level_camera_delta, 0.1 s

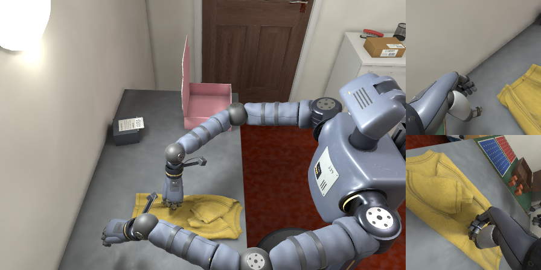R -95 1041 688, -13 96 24, 7 25 -97, 0, tips 16 45 122, 21 58 125, 4 55 124, -13 52 122, -28 54 109. L -259 977 508, -5 99 15, 97 9 -22, 35, tips 15 -22 124, 21 -72 125, 4 -72 125, -13 -72 122, -28 -74 109. Base. Camera 1879, 1 70 71, 100 -1 0

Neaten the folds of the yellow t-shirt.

R500500492505501502501t501510496i499489496m500498499r500500500l500500500 L500500500500500500501t500500500i500500500m500500500r500500500l500500500 B500500500
